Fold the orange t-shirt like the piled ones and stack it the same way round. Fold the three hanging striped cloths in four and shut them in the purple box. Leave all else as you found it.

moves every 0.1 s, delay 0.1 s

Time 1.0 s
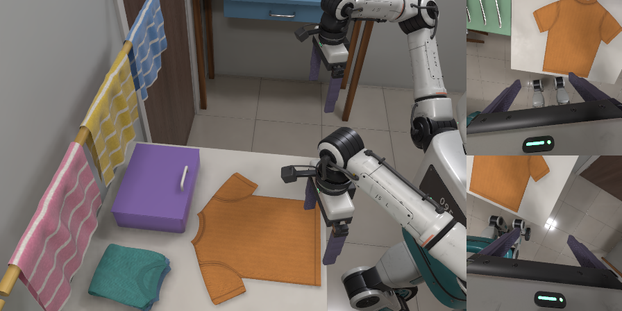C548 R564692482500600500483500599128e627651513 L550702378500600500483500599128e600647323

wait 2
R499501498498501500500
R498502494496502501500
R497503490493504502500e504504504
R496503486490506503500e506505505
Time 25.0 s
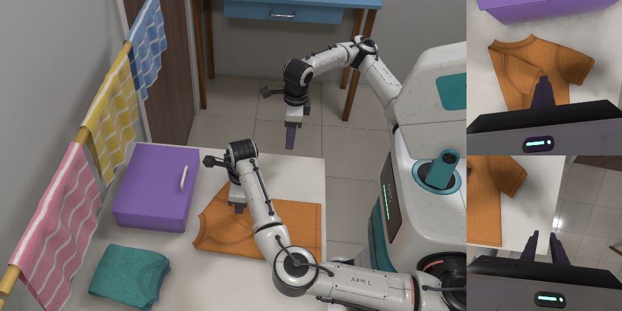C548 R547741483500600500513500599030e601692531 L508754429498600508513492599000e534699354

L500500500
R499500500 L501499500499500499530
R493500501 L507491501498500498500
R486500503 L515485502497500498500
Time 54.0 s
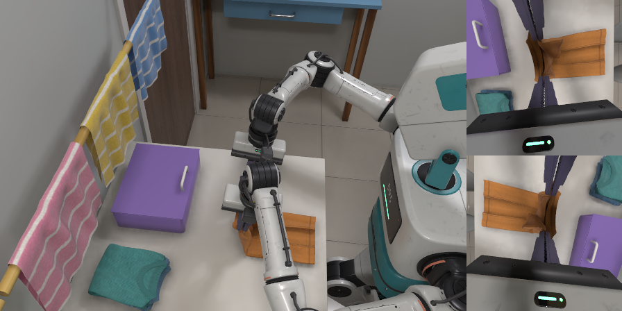C548 R515733430482597485402484513002e563686503 L511733402487597520598516488004e534693320

R527497496500500503500 L527497496500500503500
R526500496500500502500 L527500496500500503500
R525503496501500502500e507495507 L527503495500500502500e502498491
R525504496501500502500 L526504495500500502500e503496491
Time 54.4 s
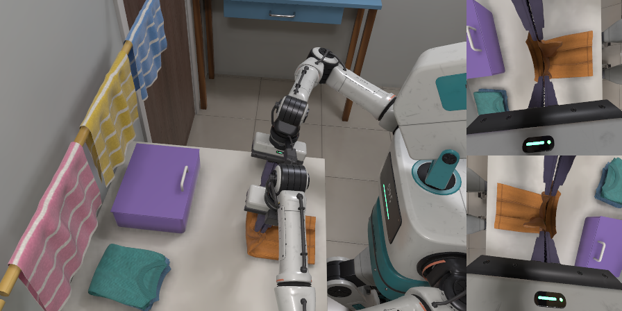C548 R528733428477596486403479513002e567684507 L525733400482596520597521488004e536693316

R525506496500500502500 L525506496500500502500e502499493
R523508497500500502500 L524508497500500502500
R522510497500500502500 L522510497500500502500
R521511497500500503500 L521512496500500503500
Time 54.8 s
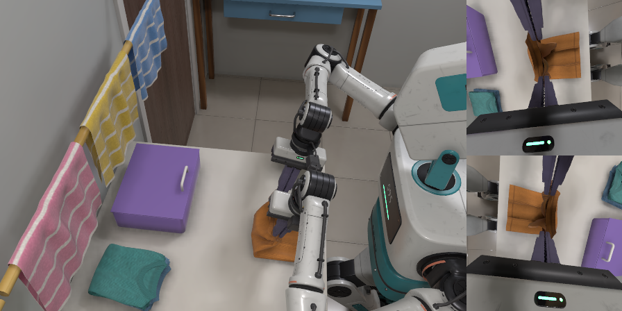C548 R537736426474595486404475513002e569685509 L534736399478595520596525488004e536693314

R519513497501499503500 L519513497500501503500
R516515498501499502500 L518514497500501502500
R514517498500500502500 L516517497500500502500
R512517498500500502500 L513518498501500502500
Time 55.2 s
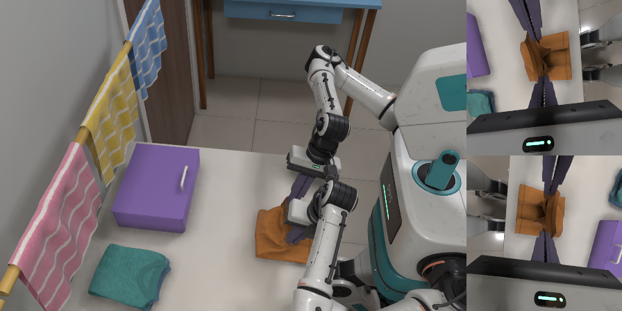C548 R545744425469594486405471512002e568687509 L543744397474594521595529488004e536695313

R510518498501500503500 L510518499501500502500
R508519498501500503500 L508519498500500503500
R505520499500500503500 L506519499500500503500
R502518499 L504518499500500502500
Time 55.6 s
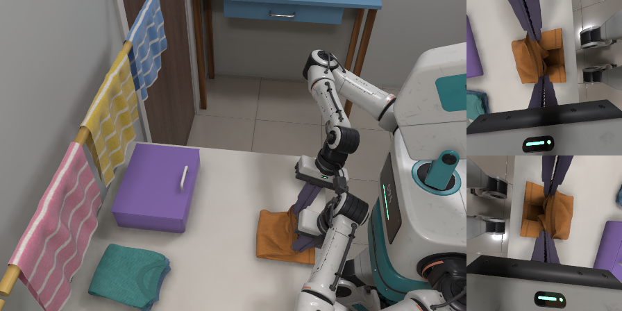C548 R548751425465593487406467512002e567690508 L546751397470593522594533488004e536700314

R501511499500500501500 L501511499500500501500
R501503500
L500500500
hold
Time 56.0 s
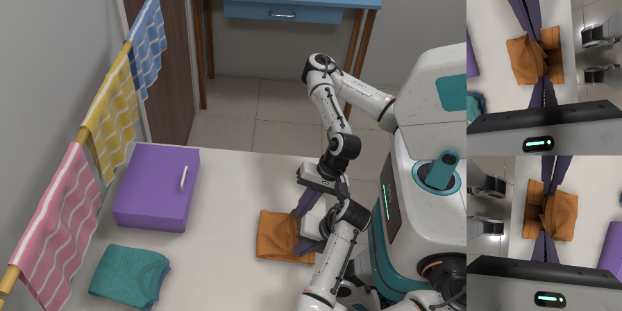C548 R548754424465593487407466512002e566692508 L546754396469593522593534488004e536701314

R499500500500500500534 L500500500500500500533
R499499500 L499499500
R499499500500500498500 L499498500500500498500
R497499500500500493500 L497499500499500494500
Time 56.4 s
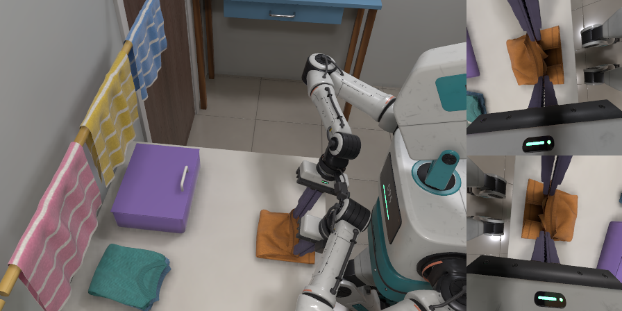C548 R548754424466593487406467512002e567692508 L546754396471593522594532488007e536701313

R496499500499500489500 L496500501498500490500
R497500499498500488500e502501503 L496500501499500488500
R497500499498500488500 L497500501499500487500
R499501499499500489500 L498501501498500488500
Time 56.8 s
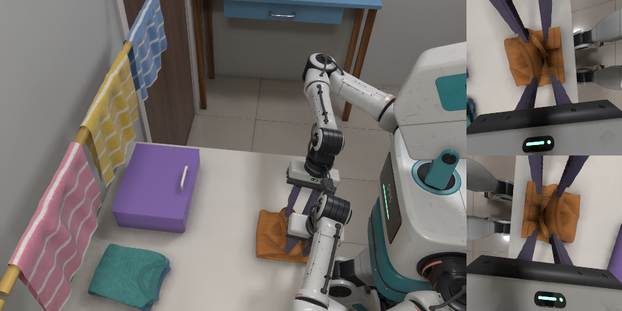C548 R547754424483597485402485512036e567693509 L544754397488597520598515487037e537703312

R500503499499500489500 L500503502498500489500
R502504499498500489500 L501504501499500489500
R503504498498500490500 L502503500499500490500
R505502499499500493500 L504502500499500493500
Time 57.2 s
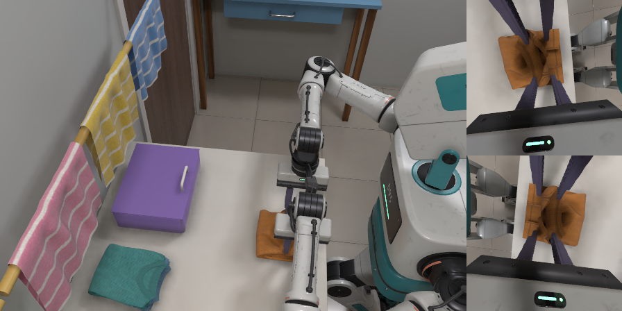C548 R547755424500598482401502512036e566695508 L545755397505598517599498487037e537705312

R508502499500500496500 L507502500
R512502499500501498500 L510502499500500498500
R515501498500500498500 L514501498500500498500
R517501498500500498500 L517501498500499498500
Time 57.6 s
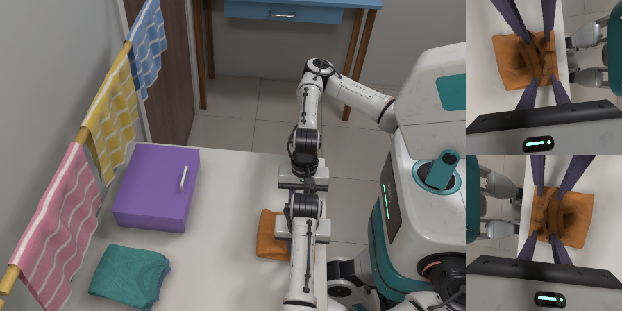C548 R552756423504598482401507513036e566696508 L549756397509598517599493487037e537706312

R519501497500500498500 L518501497499500498500
R519501497500500498500e501496502 L519501497499500498500
R518501498499500497500 L518501498500500497500
R517500499 L517500498500500497500
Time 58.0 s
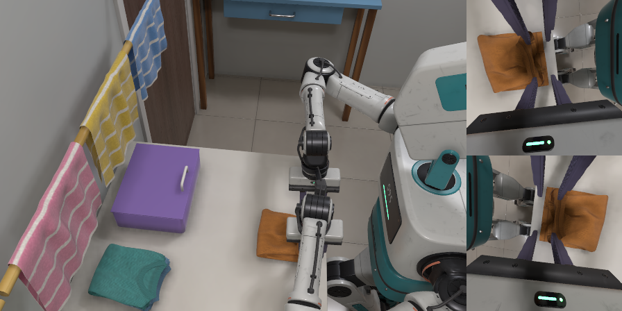C548 R561756422507598482401510513036e566695509 L557756396512598516599490487037e537707313

R515500498500500497500 L515500498
R511500498500500497500 L511500499500500498500
R506500499 L506500499500500497500
R502496501 L502496498
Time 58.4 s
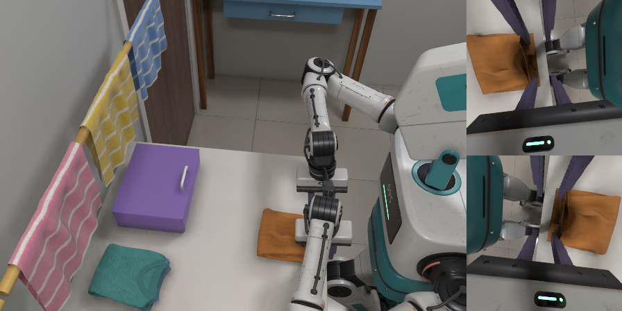C548 R566756421510598481402513513036e566695508 L562756395515598516598487487037e537707313

R500491503 L499491497500500501500
R498484506500500501500 L496484495
R496478509500500502500 L494478493500500501500
R495474511 L492474492500500501500
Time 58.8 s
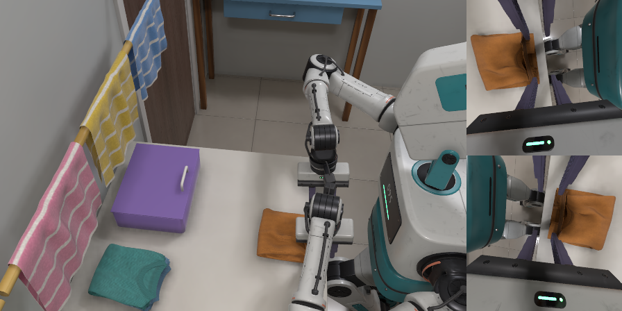C548 R565749424509598481401511513036e568692511 L561749393514598516598488487037e537704311

R493473511500500501500 L491474493500501502500
R495483507 L494484495e501488498
R499495502 L498495498e501493498
L500500500
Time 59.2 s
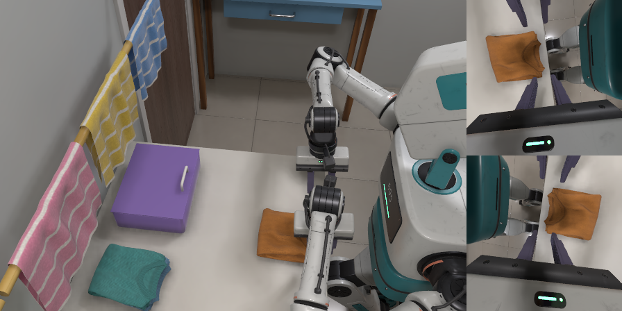C548 R563742427508598481401511513036e571689513 L558742391512598516599490487037e538699309

hold
hold
hold
hold
B507500507
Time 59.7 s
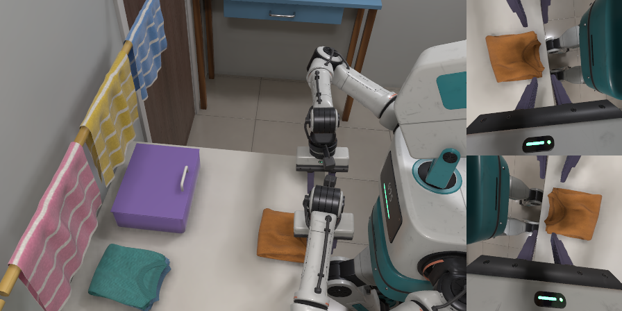C548 R563742427508598481401510513036e571689512 L558742391512598516599490487037e537699309

B522500521
B536501535
L498501499500499499500 B543502541
B540502538
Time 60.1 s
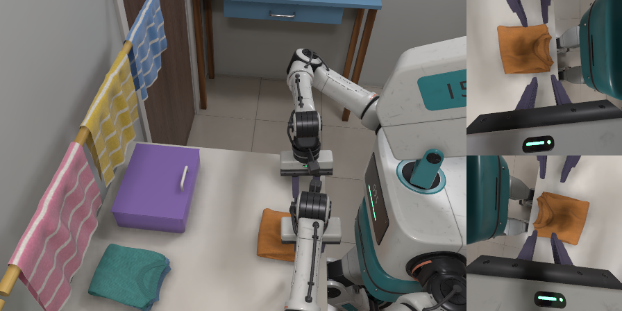C548 R547742422510598482401510504036e547689508 L545742385511598517599490496037e532699302

B528501527
hold
hold
R501499501500500501508 L501499501500500500508 B500500500
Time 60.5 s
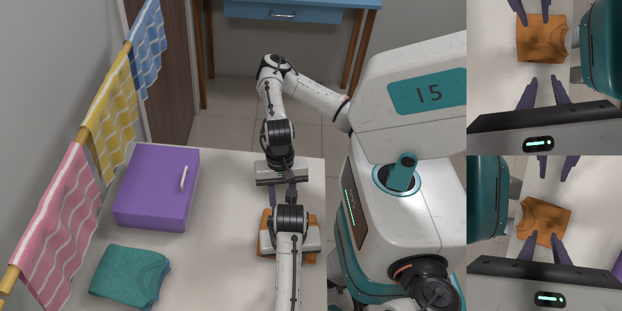C548 R539742418511598483401511499036e534689504 L539742382510598518599489501037e530699298

R496500501500502502500 L496500503499502500500
R491501503499505504500 L492501507499505501500
R492500506499505505500 L489501514499505503500
R491501508500505504500 L485501520500505504500
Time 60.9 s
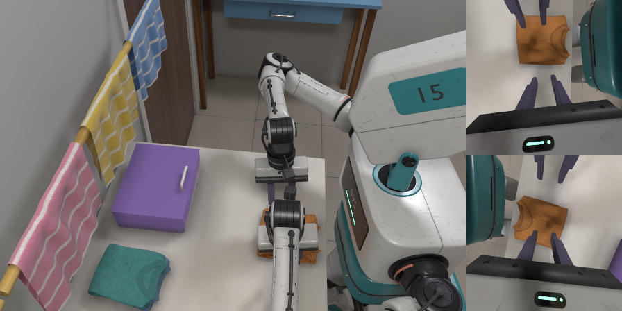C548 R536742419505598481400505504044e535689506 L536742385509598516600491496045e527698302

R489503510501504503500 L481503525501505504500
R489504511501504503500 L481504528501504505500
R492505510501505502500 L484505525501504505500
R493506508500504502500 L487506519501504505500
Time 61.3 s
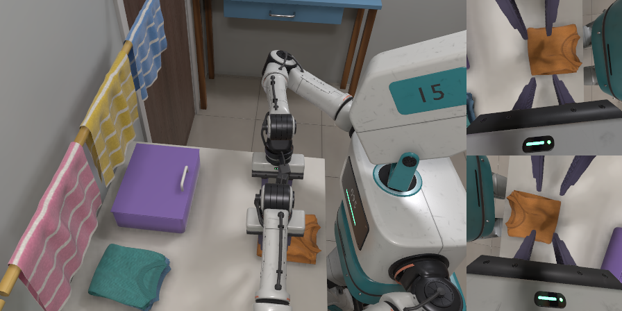C548 R531744424499598482401501511044e538690510 L528744396504599516599497489045e523698313

R495508505500502502500 L492508512
R497510503 L496509507
R498512501 L498512503
R498512501 L499513501
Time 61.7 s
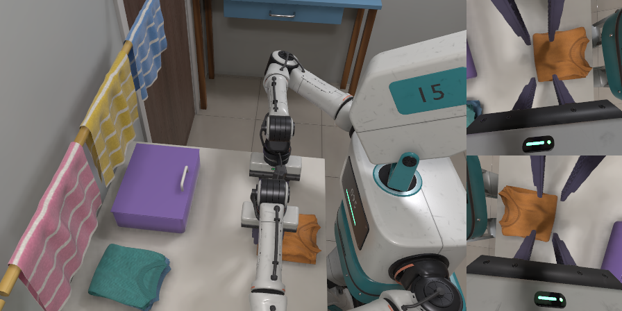C548 R529748425497598482401500513044e539692511 L525748400502599517599500487045e522700316

R499508501 L500508501
hold
hold
hold
R498505500 L497506500
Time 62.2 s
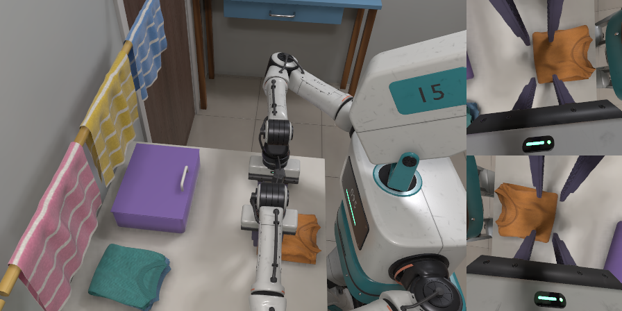C548 R529750426497598482401500513044e540693512 L525750400502599517599500487045e522701316

R497510500 L495511500500501500500
R497513500501501500500 L497513500
R499513500 L499513500
R500514500500500500500 L500513500
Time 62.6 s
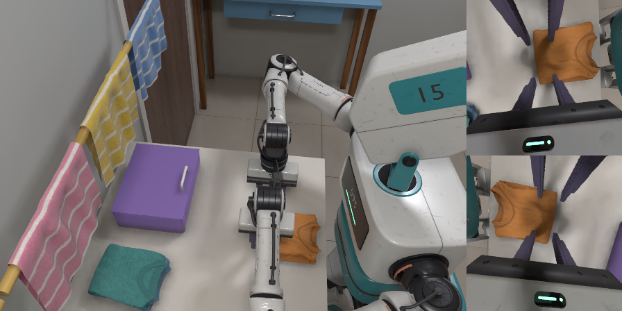C548 R528755426497599483401500514044e539696511 L524755400502599517599500486045e522704315

R500513500 L500513500
R500510500 L500511500
R500508501 L500508500
R500505501 L500505500
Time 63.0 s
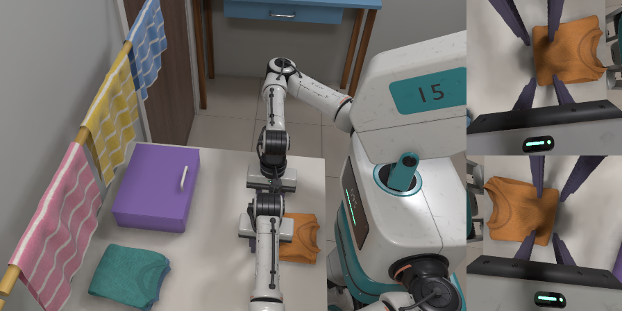C548 R528759426497599483401500513044e539698512 L524760400502598517599500487045e523707315

hold
hold
R500504500500500500492 L500503500500500500492
hold
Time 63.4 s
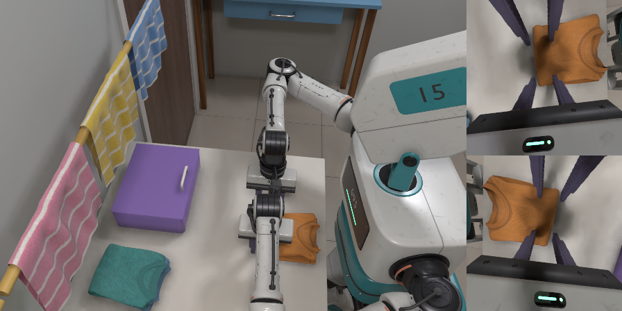C548 R528760426498598483401500513044e539698512 L524760400502598517599500486045e523707315

hold
hold
hold
R499504501500500501492 L499503500500500500492
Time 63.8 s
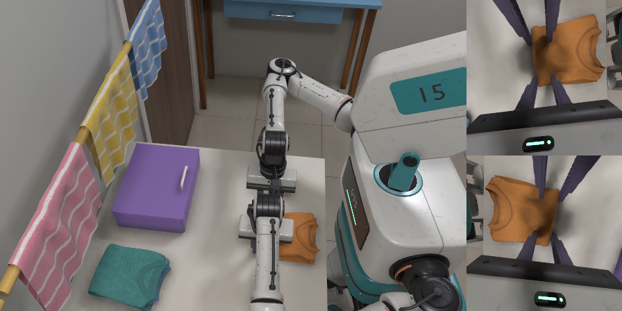C548 R528760426498598483401500513037e539698512 L524760400503598517599500486037e523707315

hold
hold
hold
R499504501501500500492 L499503500500500501492
hold
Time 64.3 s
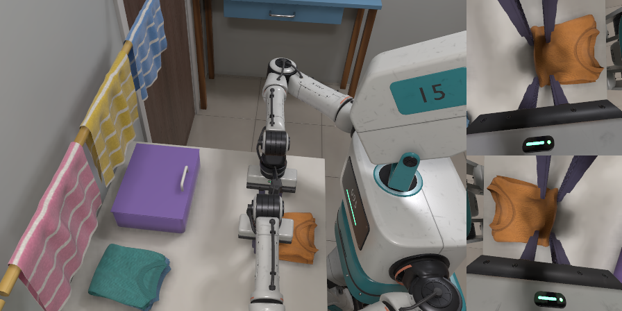C548 R528760426498598483401500513022e539698512 L524760401503598518599500486022e523707315

hold
hold
R499504500500500501492 L499503499499499500492
hold
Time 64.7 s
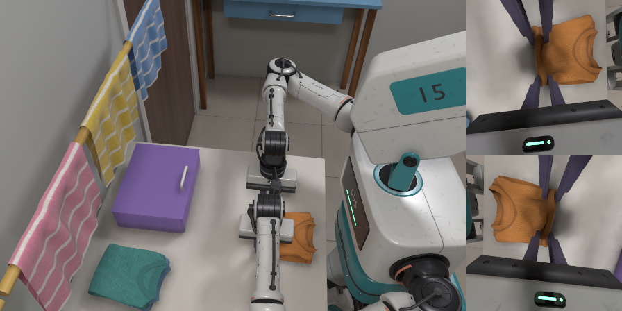C548 R528760426498598483401500513015e539698512 L524760400502598517599500487015e523707315

L499504500500500500500
hold
R499504501500500500493 L499503499500500500494
hold
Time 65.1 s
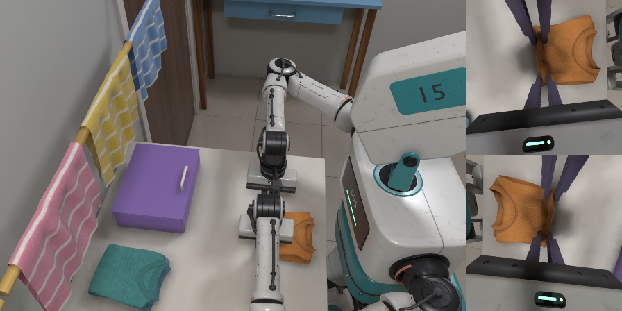C548 R528760426497598483401500513009e539698512 L524760400502598518599500487010e523707315

hold
hold
L500503500499500500495
L500503500499500500495
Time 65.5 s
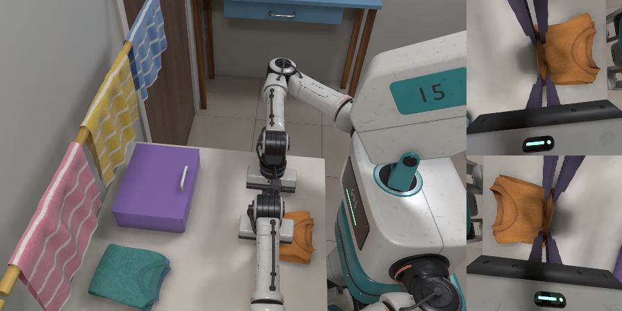C548 R528760426497598483401500513009e539698512 L524760401502598518599500487007e523707315

hold
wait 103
R499497501 L498497499
R498491501e500490499 L497490499
R497485500e499489498 L496484499500500501500
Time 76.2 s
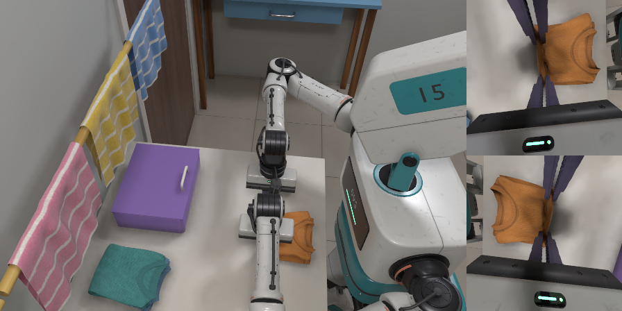C548 R528758426498598483401500513008e539696512 L523759400502598517599500487007e523706315

R496479498500500501500 L496479499
R495476497500500502500 L496476498500500501500
R495474496500500502500 L495474496500500502500
R495473495500500502500 L494474495
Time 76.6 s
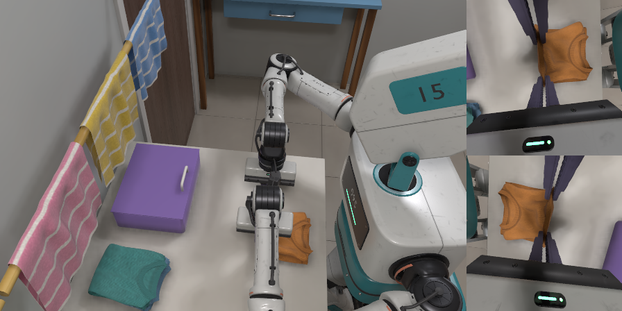C548 R526749425496598483401498513008e538691510 L522749400501598518599502487007e522700315

R494474494 L493474494500500501500
R492474493500500501500 L492474492500500502500
R490474491500500502500 L490474490500500502500e503484493
R487474487500500503500 L487474488500500502500e504484491
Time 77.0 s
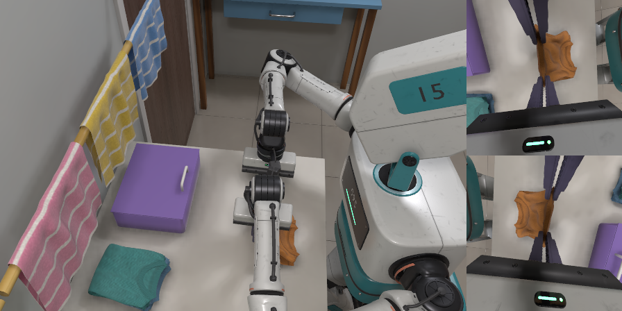C548 R523737422493598483401496513008e536686506 L518737397498598518599505487007e523694313

R485474485500500503500 L485474485500500502500
R483474483e491484482 L483474483500500502500
R481476482500500502500e492484480 L481476482500500503500e507483486
R480480482500500503500e492487480 L480480482e509480485
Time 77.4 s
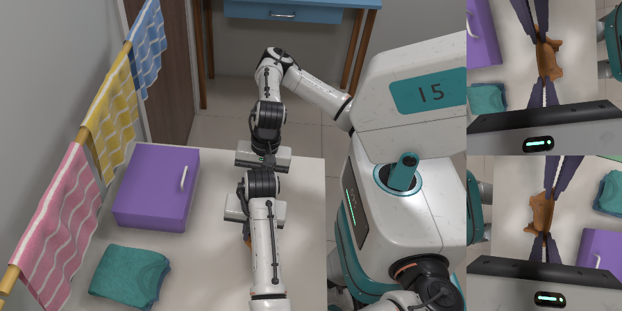C548 R515725415490598483401492513008e531679497 L511725390495598518599508486007e526687308

R479483481500500503500e492489480 L479483481500500502500e508486487
R476486480499500503500 L476486480500500503500
R474488479499500504500 L473488479500500504500
R471489477500500504500 L471489477500500504500
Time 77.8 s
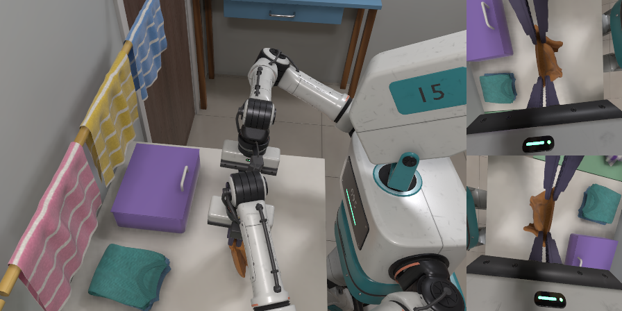C548 R505718406486597482402488513008e527675487 L501718381491598519598512487007e529683303

R468490476500500504500 L469490476501500504500
R466492477499500504500 L466492476501499504500
R466493479499500504500 L466493479500499504500
R468495483499500504500 L468495483500500504500
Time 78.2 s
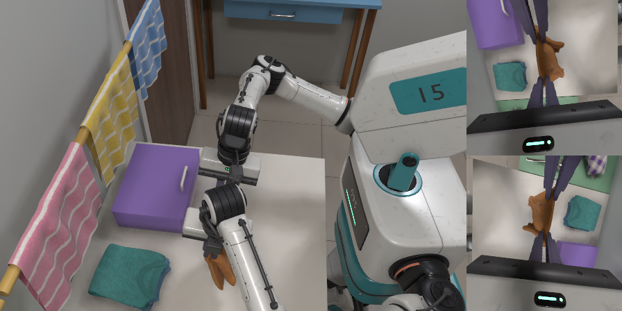C548 R491713396481597482402484513008e524673475 L487714371486597520598517487007e530683300

R469497487500500504500e498497483 L470497487500500504500
R471499492500500504500e499498487 L472499492500500503500
R473500496499500504500e498500491 L473500496500500503500
R474501498499500503500 L474500498500500503500
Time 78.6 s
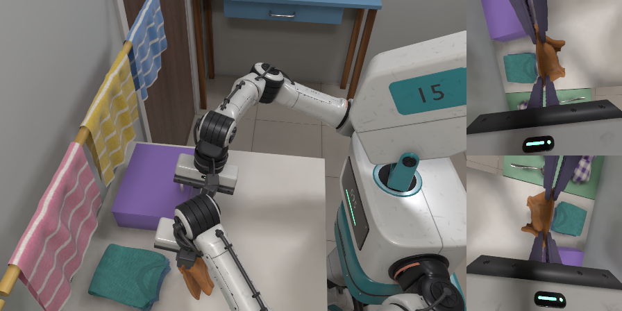C548 R478712391477596482403479513008e523672468 L474713366482596520597521487007e529683302

R475501499500500503500 L475501499500500503500
R476502499500500503500 L476502500500500503500
R478502501500500503500 L478502500500500503500
R487501501 L487501500
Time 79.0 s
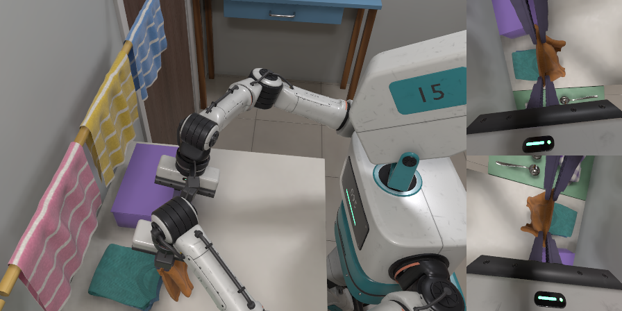C548 R467713391473595482404475513008e522673464 L463713365479595521596524487007e527683307

hold
L500500500500499501500
hold
L500500500500500501500
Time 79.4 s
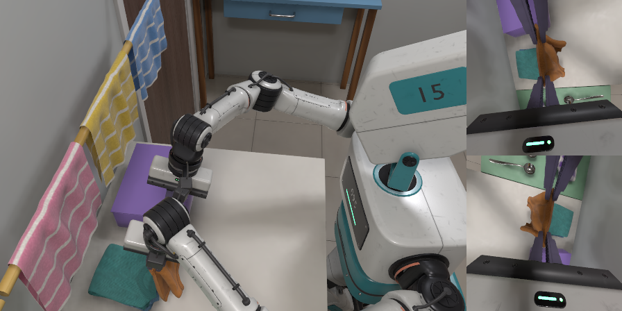C548 R465713391472594482404474513008e522673464 L461713365477595520596526487007e527683308

hold
hold
hold
hold
